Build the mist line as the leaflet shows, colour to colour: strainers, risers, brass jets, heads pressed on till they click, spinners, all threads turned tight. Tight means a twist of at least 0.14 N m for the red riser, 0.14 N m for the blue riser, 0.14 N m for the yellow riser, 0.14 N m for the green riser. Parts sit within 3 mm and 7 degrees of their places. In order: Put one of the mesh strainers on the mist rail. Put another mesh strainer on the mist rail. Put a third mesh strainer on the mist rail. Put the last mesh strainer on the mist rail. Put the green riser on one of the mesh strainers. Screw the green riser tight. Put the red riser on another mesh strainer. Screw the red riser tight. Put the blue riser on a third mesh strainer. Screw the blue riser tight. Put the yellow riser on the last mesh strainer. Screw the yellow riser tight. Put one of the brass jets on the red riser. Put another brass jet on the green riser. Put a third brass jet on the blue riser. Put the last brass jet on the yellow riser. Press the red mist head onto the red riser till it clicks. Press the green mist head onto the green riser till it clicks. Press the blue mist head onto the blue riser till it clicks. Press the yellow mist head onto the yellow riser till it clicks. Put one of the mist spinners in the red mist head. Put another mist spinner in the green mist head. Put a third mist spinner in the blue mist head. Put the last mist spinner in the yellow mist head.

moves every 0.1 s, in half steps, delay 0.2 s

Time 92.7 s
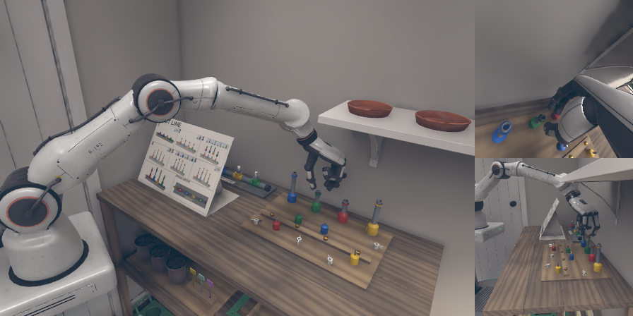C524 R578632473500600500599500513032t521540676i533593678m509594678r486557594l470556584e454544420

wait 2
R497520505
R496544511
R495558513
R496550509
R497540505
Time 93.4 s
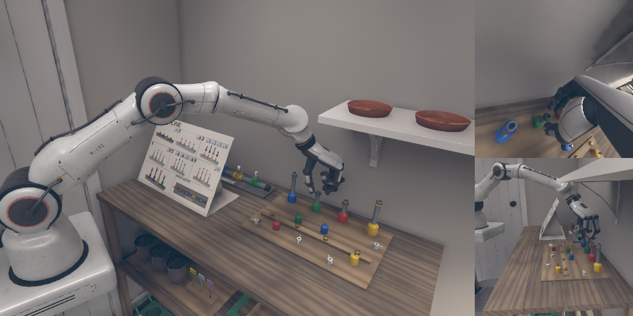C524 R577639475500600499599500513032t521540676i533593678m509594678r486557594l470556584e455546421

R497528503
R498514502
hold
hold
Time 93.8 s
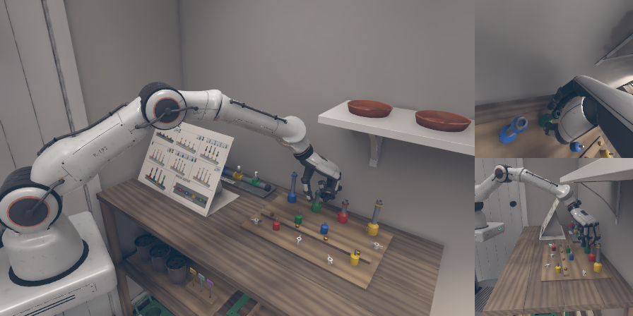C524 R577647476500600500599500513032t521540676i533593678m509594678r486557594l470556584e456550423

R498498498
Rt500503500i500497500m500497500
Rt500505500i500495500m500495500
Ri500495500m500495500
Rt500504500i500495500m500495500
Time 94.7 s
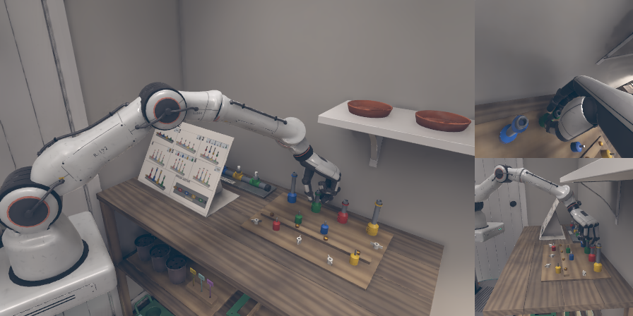C524 R577647476500600500599500513018t522546676i533586678m509586678r486557594l470556584e456550423

Rt500504500i500494500m500494500
Ri500494500m500498500
Rt500501499i500494499m500500499
Rt500508498i500498499m500496498r500500499
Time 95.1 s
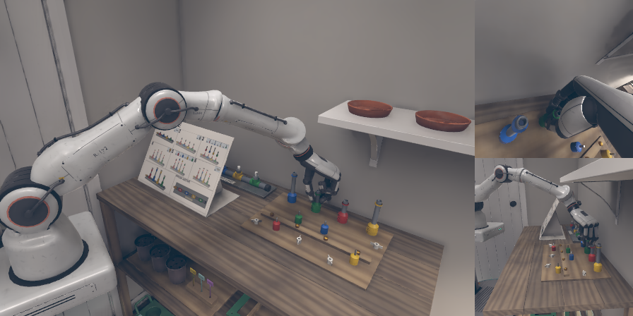C524 R577647476500600500599500513009t522549677i533579678m509579679r486557594l470556584e456550423

Rt501513496i499498498m500493497r500500496l500500496
Rt501514496i499498498l501500496
R498494500i499496498r500500496l501501496
R498476500t500511497m499493497r500500496l501501496
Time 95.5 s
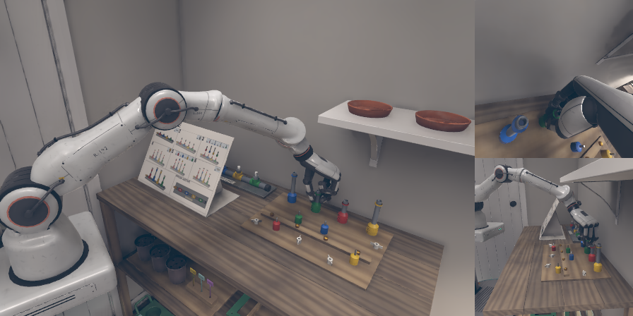C524 R577647476500600500599500513006t522550677i534577678m509579678r486557592l470556583e456550423

R498458500r500501496
R493448496500496500500r500501496l500501497
R483452492500488500500r500501496l500501497
R470460489500478500500r500501496l500501497
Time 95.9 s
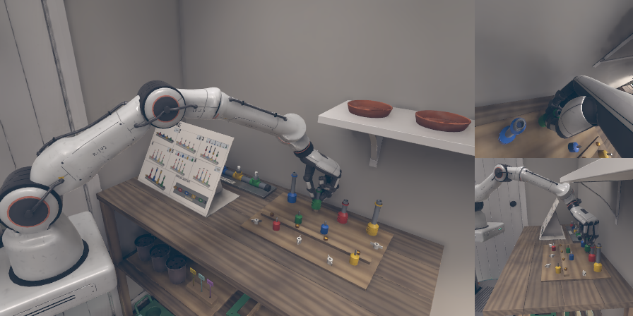C524 R577641476500600500599500513005t522551677i534577678m509579678r486558586l470557577e455547422

R456470485500470500500r500501496l500501497
R449478481502466500500t501513496i498494498m500492496r499501497
R449482481502464500500t501514496m500491496r499502498l500501498
R448484483502464500500t501515495
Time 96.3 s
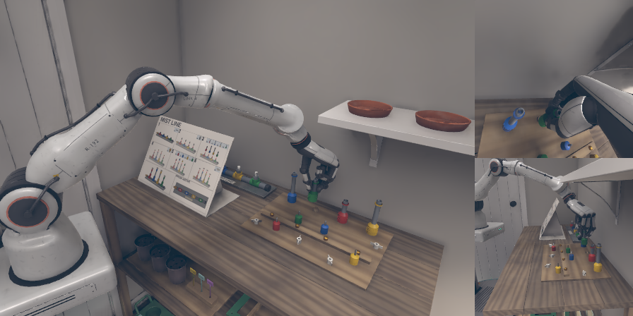C524 R571634474501600499596499528005t522551677i534577678m509579678r486559582l469559574e450539418

R450486487502466502500i499494498r500502499
R448486493502464502500
R448486503502464502500
R452486514502464500500
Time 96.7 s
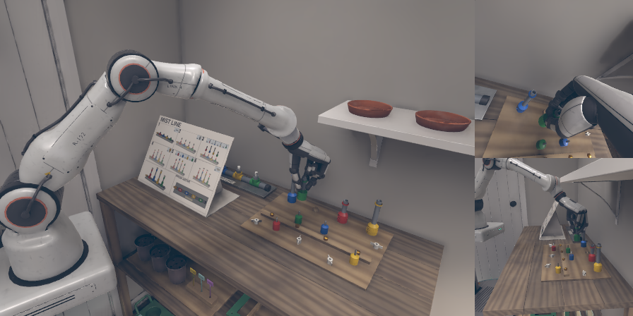C524 R560631471502600500585499552005t522552676i534577678m509579678r486560580l469560572e444530412

R452486524502464502500
R452486533502464502500
R452486543502464502500
R453486556502464500500
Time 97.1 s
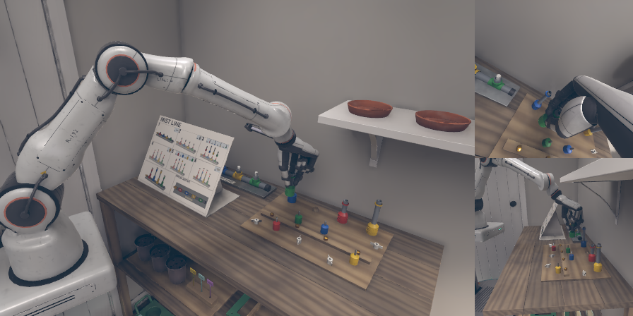C524 R549628474502600501568498573005t522552676i534577678m509579678r486561579l469560572e440526409

R453486566502464500500
R453488576502464502500
R456488581502464502500
R455488587503464503500
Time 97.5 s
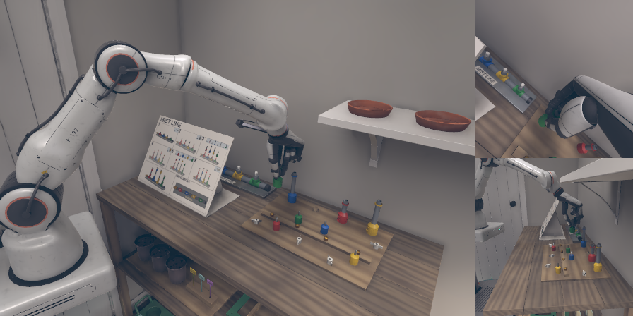C524 R538625488502600501543498590005t522552676i534577678m509579678r486561579l469560572e439527413

R455488587503466503500
R457494585504466501500
R458502581502466500500
R469516557502476500500
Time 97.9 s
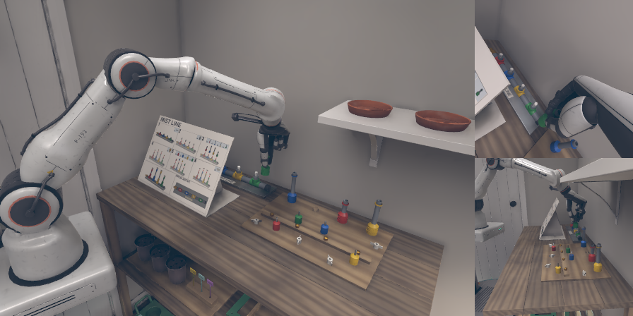C524 R530623504501600502520498598005t522552676i534577678m509579678r486561579l469560572e441531419

R486526528502490500500
R496518507503496503500
Rt500512496i499495498m499491496
R498498498t500510498i499496499m499492497
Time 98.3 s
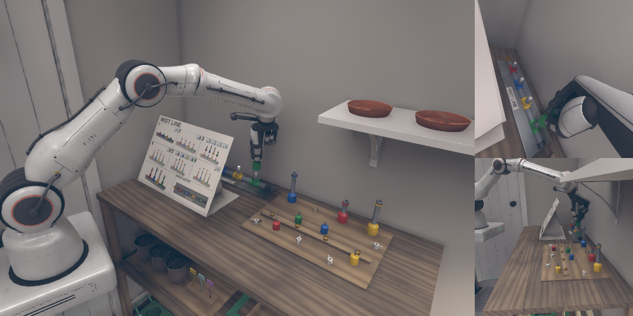C524 R524627518500600503502497600005t522552676i534577678m509579678r486561579l469560572e445538426

hold
Rt500511497
hold
hold
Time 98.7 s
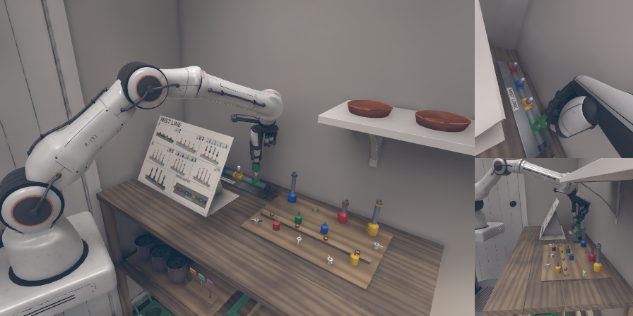C524 R524627518499600504502496600005t522551677i534576678m509579679r486561579l469560572e445538426

hold
hold
R501498496
hold
hold
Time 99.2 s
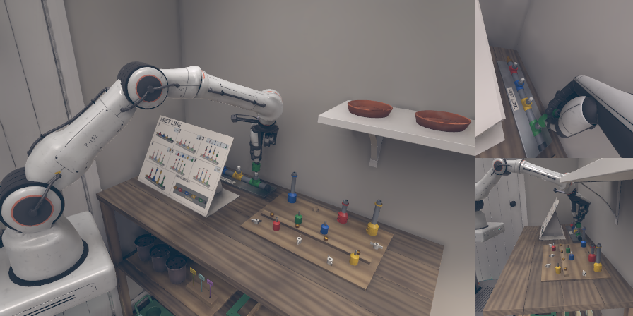C524 R524627518499600504502496600005t522551677i534577678m509579679r486561579l469560572e445538426

R498498498
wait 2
R498502500496500501500
R500508500491500502500
R500518500
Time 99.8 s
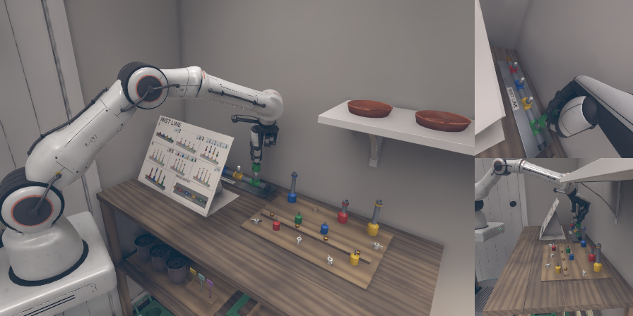C524 R524628518499600503502497600005t522551677i534577678m509579679r486561579l469560572e445538426

R498524498
R498522498
R500518498
R498514498
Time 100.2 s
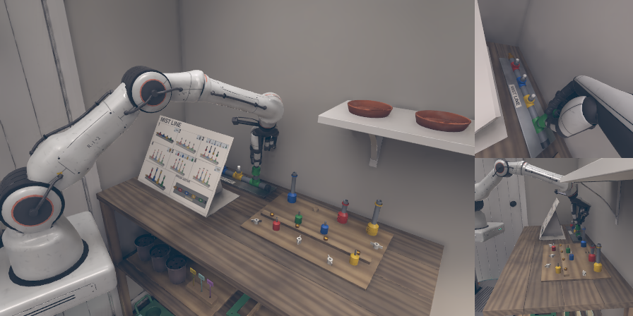C524 R524633518498600500502500600005t522551677i534577678m509579679r486561579l469560572e447541428

R498514498
hold
hold
R500500498498528498500t500514496i499495498m499492496
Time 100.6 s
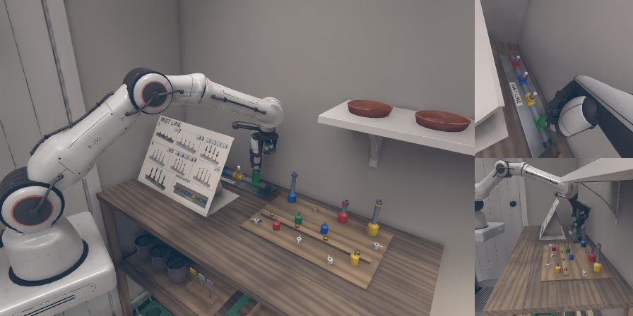C524 R524635518498600500502500600005t522551677i534576678m509578678r486561579l469560572e447542428

R498500498498556498500t500515495i498495498m499491495
R498500498500562498500t500516495
R498498498500556498500t501515495
R498498498499550496500
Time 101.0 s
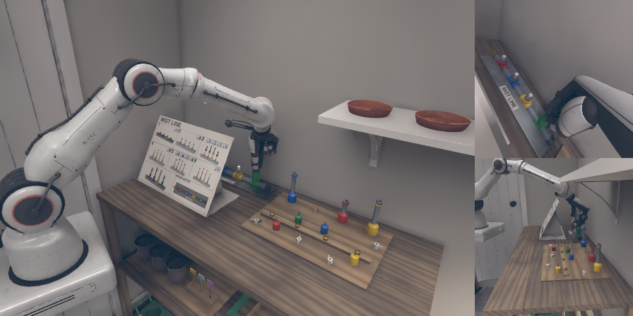C524 R524636518498600500533500594004t521552677i533576678m508578678r486561579l469560572e440534427

R500498498498546498500
R500498498498540498500
R500498498498536498500
R500498498498536500500
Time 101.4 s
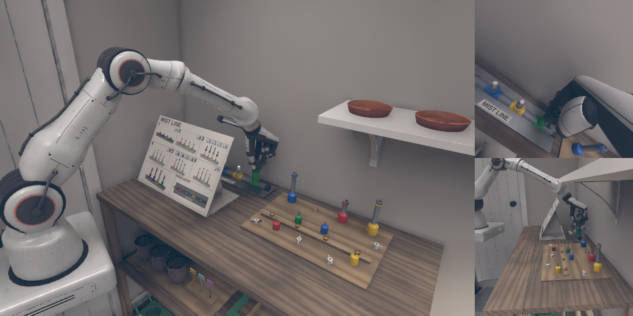C524 R523636518499600500564500577004t522552677i533577678m508578678r486561579l469560572e434530427

R500498498498536500500
R500498498498536500500
R500498498500536498500
R498500498500542498500
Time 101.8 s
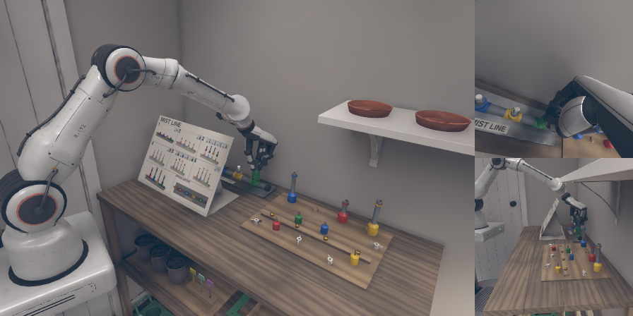C524 R523636518499600500580501560004t521552677i533576678m508578678r486561579l469560572e431529428

R500500498498550500500
R500498498498562500500
R500498498498576500500
R500498498498578500500
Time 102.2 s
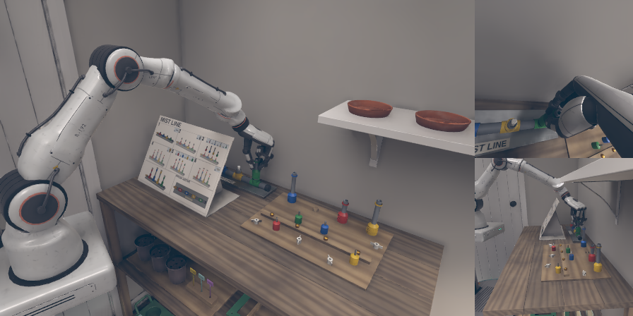C524 R524635518500600501597500523004t521552677i533576678m508578678r486561579l469560572e429530434

R500498498498570500500
R500498498498546500500
R499498496498520500500
R499498496
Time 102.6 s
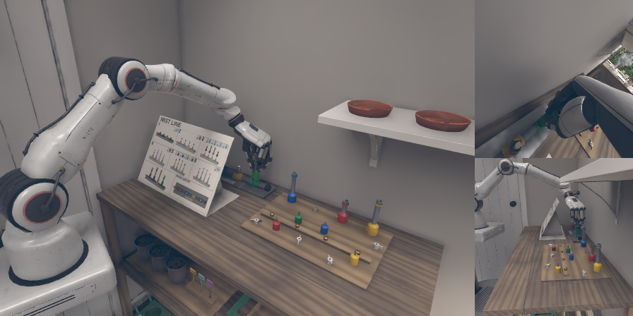C524 R524636518500600501597500476004t521551677i533576678m508578678r486561579l469560572e429537441

hold
Rt502513496i499495498m500493497
R501498496500498502500t501505499i500498500m500497499
R501498496500494502500t500499500i500501500m500501500
R499498496500472502500
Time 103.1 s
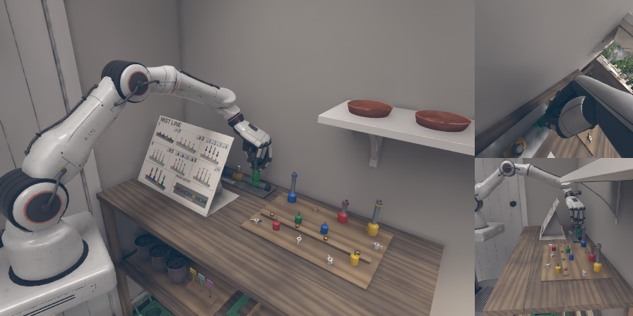C524 R524636518501600500596499472004t521551677i533576678m508578678r486561579l469560572e430540443

R499500496500444500500t500499500i500502500m500502500
R499498496500430500500t500498500i500503500m500503500
R497498495502428500500t499496500i500506500m500506500r500500501l500500501
R497498497502434502500t499493499i500511500m500508500r500499502l500499502
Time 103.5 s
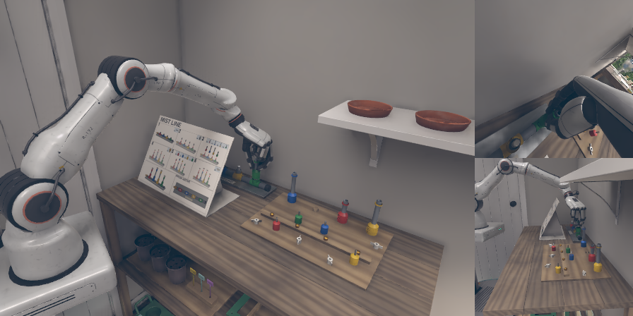C524 R524636518500600499600500493008t522549677i533578678m508579678r486561579l469560572e429535439

R499498496502442500500t500496499i500508500r500497509l501497507
R501496496504450501500t500499500i500504500r500498506l502495507
R499496496504456501500t500502500m501501500l501498507
R500496498504462501500r500498505l500501504
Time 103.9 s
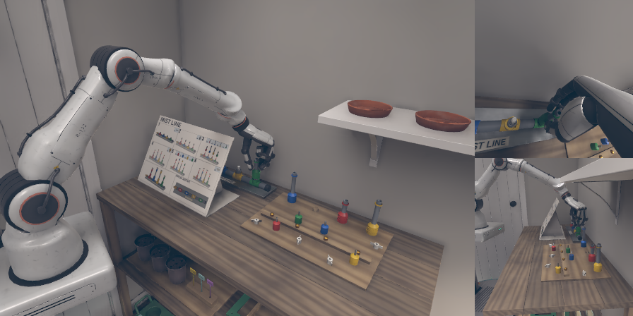C524 R523636518500600498589501546024t521543676i534588678m508588678r486558586l469557577e430529430

R498498498502464500500t500501500l500501504
R501498496502466500500r500499504
R501496496502466500500r500500503
R500496498502464502500r500501502l501499501
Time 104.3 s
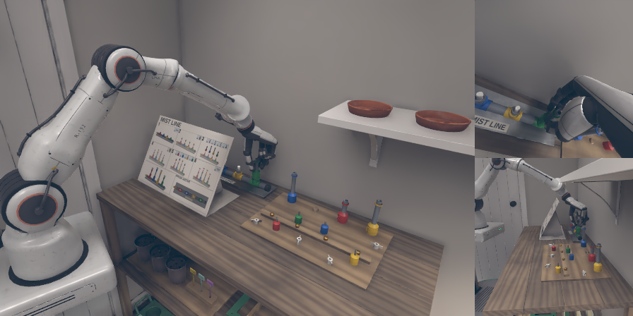C524 R523636518500600498574501567022t521545676i533588678m509588678r486556591l469556583e432529428

R498498500503462503500
R500498498504458501500
R500496498502452500500
R500496498502448502500
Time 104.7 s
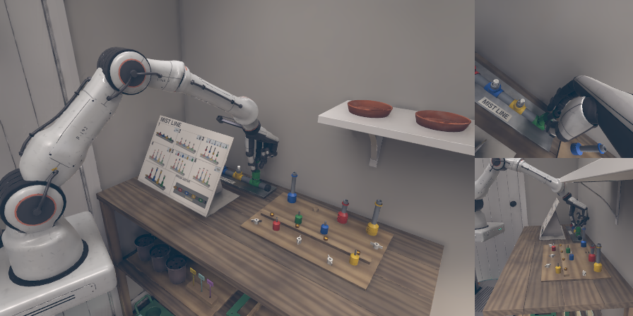C524 R523636517500600498550501586022t521545676i533588678m509588678r486557594l470555585e437532427

R500498500503446503500
R502498498503452503500
R500496498502472502500
R498496498502492500500
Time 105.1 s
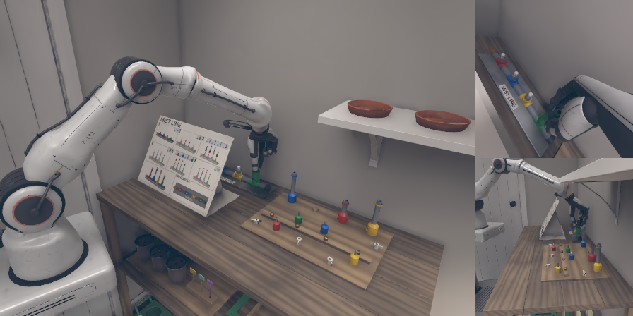C524 R524636517501600499519501598022t521545676i533588678m509588678r486557594l470555585e442537427

R498496500
hold
hold
hold
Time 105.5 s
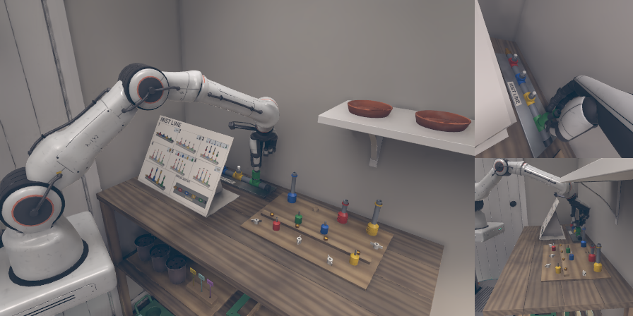C524 R524636517501600499507501600022t521545676i533588678m509588678r486557594l470555585e445540428

hold
R498498498500502500500t500504500i500496500m500496500
R498498498500504500500m500495500
R498498500500504500500t500504500i500496500m500495500
R500498500500504500500t500504500i500496500m500495500
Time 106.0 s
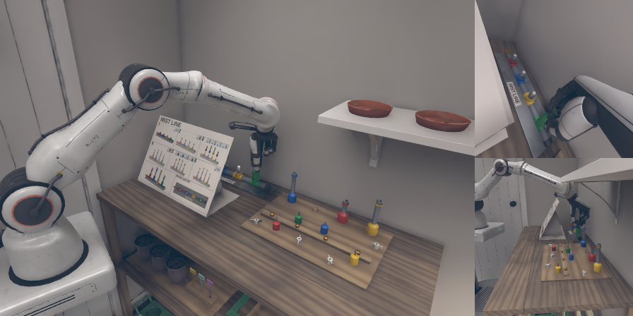C524 R524636517500600499508501600018t521547677i534586678m509586678r486557594l470555585e445539428

R500498498500504500500t500504500i500496500m500495500
R498496498500504500500t500499500i500495500m500495500
R498496498500506500500i500495500m500498500
R498498498i500495500m500500499
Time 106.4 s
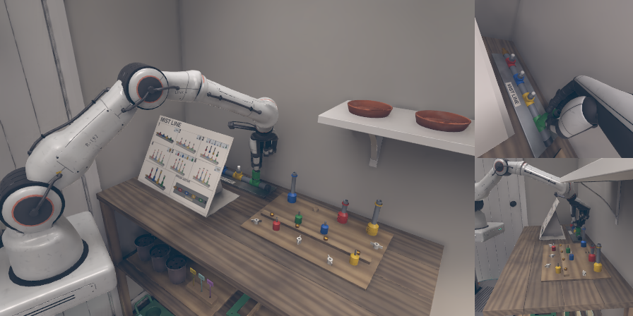C524 R524636517500600499511501599009t521550677i534581678m509580678r486557594l470555585e444539428

R498498498500504500500t500503499i500499499m499497498
R498498498500506500500t501509498i499497498m499495498r500500498l500501498
Rt501509498m500494498r500500496l501500496
R498498498502508500500t501509498i499496499m500494498r500500496l501501496
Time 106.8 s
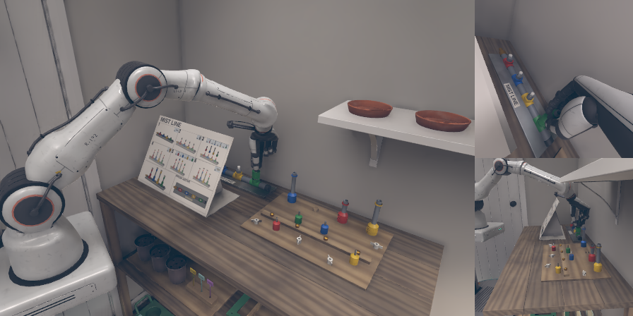C524 R524636518500600499515501599008t521550676i534578678m509579678r486557594l470555585e443538427

R498498498502526500500t501509498i499495499r500500496l501501496
R498498498500544500500t501510497r500500496l501501496
R498498498498550498500m499493497r500500496
R498498500498548498500t501511497i499495498r500501496l500501497
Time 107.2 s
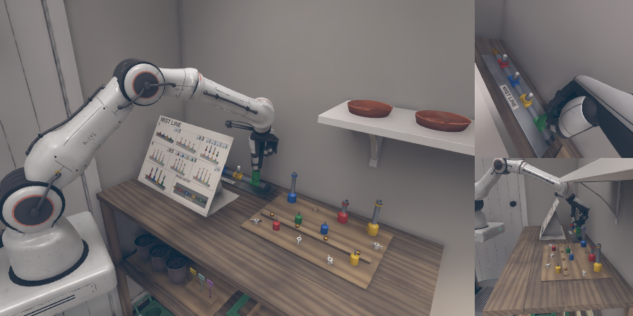C524 R524636517499600500524500597006t521551676i534578678m509579678r486557589l470556580e442536427

R498498500500544498500t502513496i498494497m499492496r499501496l500501497
R498498500500540498500r499501496l500501497
R498498498498536500500t502514496r499501497l500501497
R498498498498532500500m500493497r500502498l500501498
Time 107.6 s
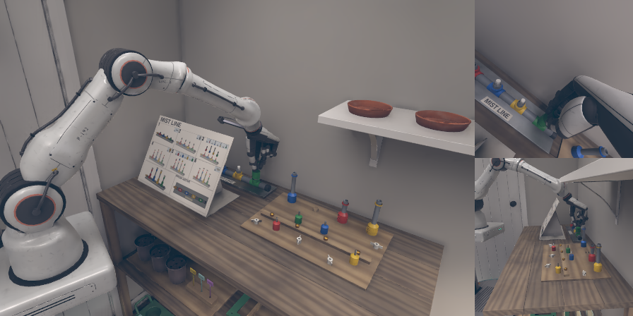C524 R524636518499600500560500580005t521551676i533577677m508578678r486558583l470558575e434530427

R498498498498532498500
R498498500498532498500t502513496r500502499
R500498500498534500500
R500498500498538500500
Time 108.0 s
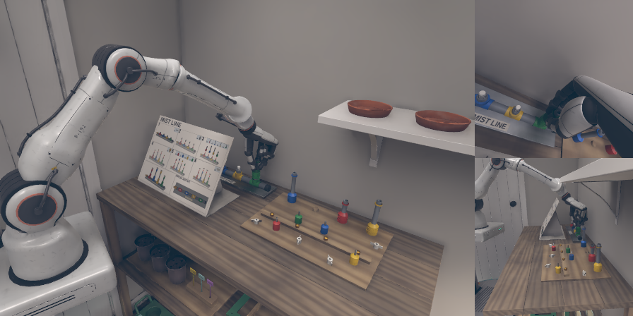C524 R523636518499600500576500565005t521552676i533578677m508578678r486559580l469559573e432529428

R498500500498544500500
R498500500500550500500
R500500500500564500500
R500498500498576500500
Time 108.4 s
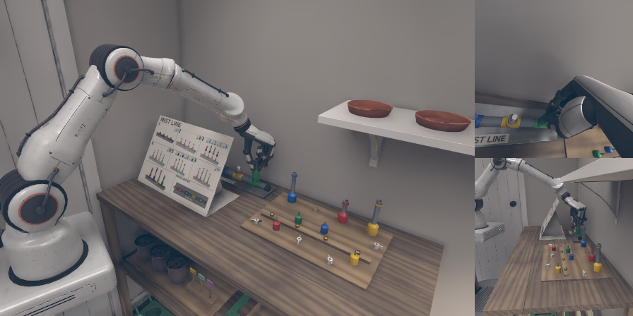C524 R523636518499600500594501535005t521552676i533578677m508578678r486560580l469559573e429530432

R500498500496576499500
R500498500498564500500
R500498500498538500500
hold
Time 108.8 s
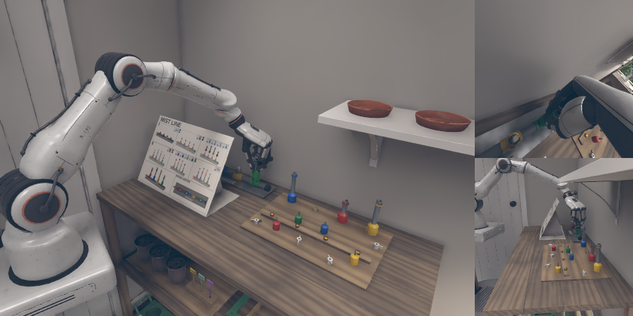C524 R524636518500600500599500483005t520552676i533577677m508578678r486560580l469559573e429538442

hold
hold
R500498498500498500500t501507498i500497499m500496498
R500498498500492500500t500499500i500499500m500499500
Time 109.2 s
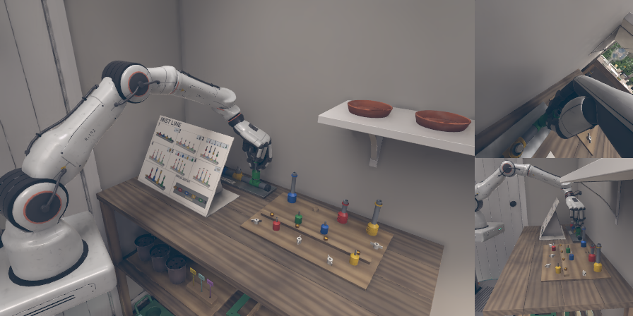C524 R524636518500600500596500472005t520552676i533577677m508578678r486560580l469559573e430540444

R500498498500466500500i500501500m500501500
R498498498502440500500t500499500i500502500m500502500
R499498496502430500500t500499500i500503500m500503500
R499498496502428500500t500498500i500503500m500503500
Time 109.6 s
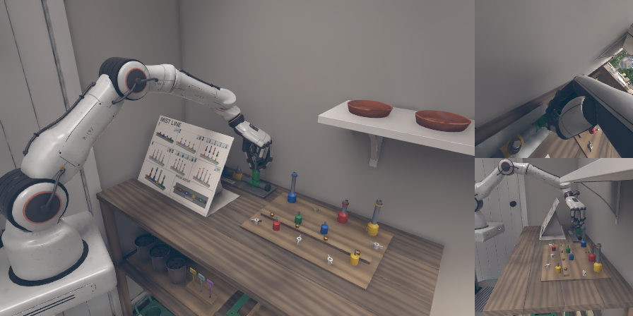C524 R524636518500600499600500496008t521549677i534579677m508579678r486560580l469559573e429535439

R498496498502436500500t500494500i500507500m500509500r500499502l500499502
R499496496502444500500t501496500i500507500r500497509l501497508
R501496496502452500500r500498508l500499506
R501496496504458501500i500502501m500501500r500499504l500499503
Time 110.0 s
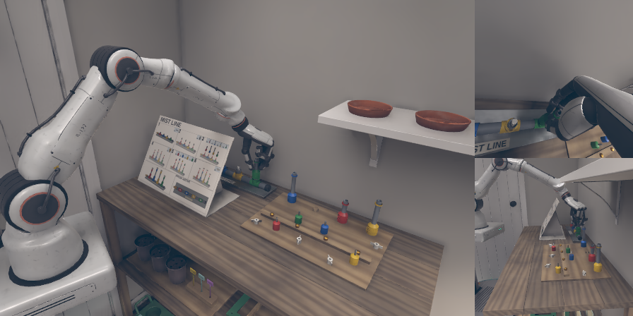C524 R523636518500600499592500539019t520545677i534584677m508586678r486559582l469558574e429530433

R499496496503464503500r500500503l500500502
R499498494502466502500
R500498498502466500500r500500503l501500502
R500498498502466500500r500500503l501500502
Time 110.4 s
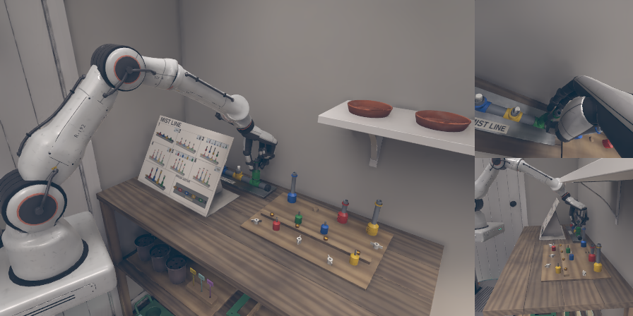C524 R523636518500600499574501568023t521544677i534588678m508589678r486557590l469557581e432529428

R498498498502464502500r500500503l500500502
R498498498502462502500l500500502
R500498498502458502500l500499502
R500498498502452502500l501499501
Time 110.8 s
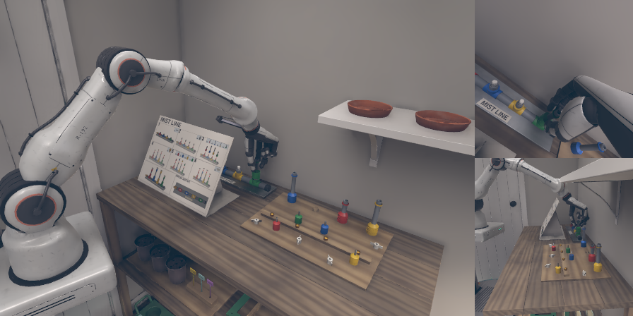C524 R524636517501600499553501585023t521544677i534588678m508589678r486557593l469557583e436531427

R500498498502446502500l501499501
R498498500503444503500
R498498498503456503500
R498498498502478502500
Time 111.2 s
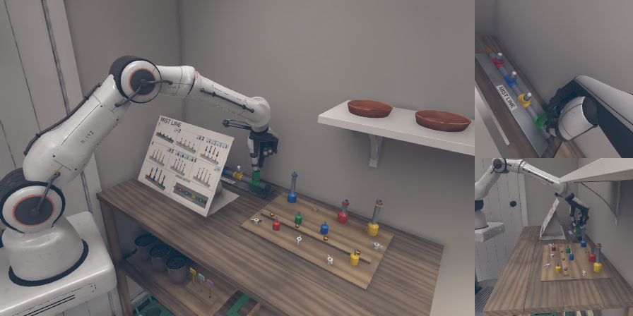C524 R524636517501600498522501598023t521544677i534588678m508589678r486557594l470555585e441535427

hold
hold
hold
hold
R498498500
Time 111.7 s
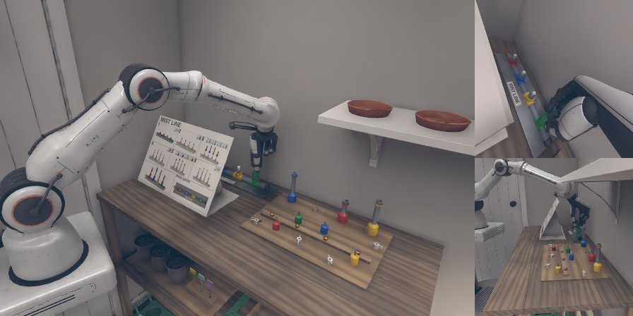C524 R524636517500600499507501600023t521544677i534588678m508589678r486557594l470555585e445540428

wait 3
Rt500505500i500494500m501496500
R498498500500504500500
Rt500505500i500494499m500496500
R498498498500504500500t500504500i500494499m500495500
R500498498500506500500t500499500i500495500
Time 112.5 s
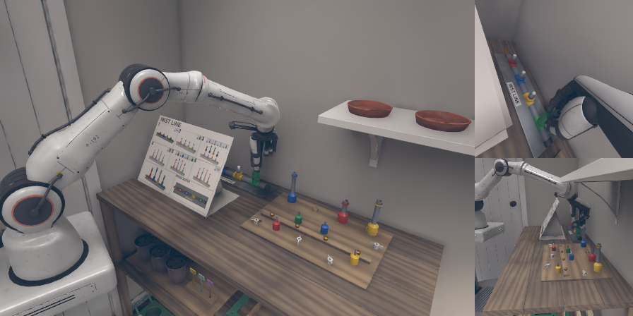C524 R524636518500600499508501600015t521548677i534583678m509585678r486557594l470555585e445540428

Ri500496500m500495500
R498498498500504500500i500501500m500495500
R498498498500504500500m500495500
R498498498500504498500t500505499i499497499m500499499
